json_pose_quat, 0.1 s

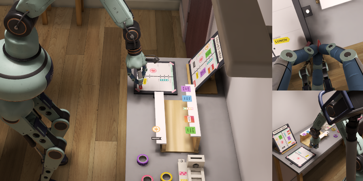R 478 -109 92, 17 -15 -97, -72 -70 -2, 1, tips 0 -7 147, 9 5 147, -7 4 147. Base. Camera 421 -1556 1467, 2 71 -70, 100 0 4
{"arm": {"position": [0.478, -0.109, 0.092], "rotation": [0.035, 0.915, -0.387, 0.107], "gripper": 0.001, "thumb": [0.000, -0.007, 0.147], "index": [0.009, 0.005, 0.147], "middle": [-0.007, 0.004, 0.147]}, "base": [0.000, 0.000, 0.000]}

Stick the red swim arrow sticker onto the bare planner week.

{"arm": {"position": [0.481, -0.093, 0.075], "rotation": [0.039, 0.892, -0.446, 0.060], "gripper": 0.000, "thumb": [0.000, -0.005, 0.146], "index": [0.006, 0.004, 0.145], "middle": [-0.005, 0.003, 0.145]}}
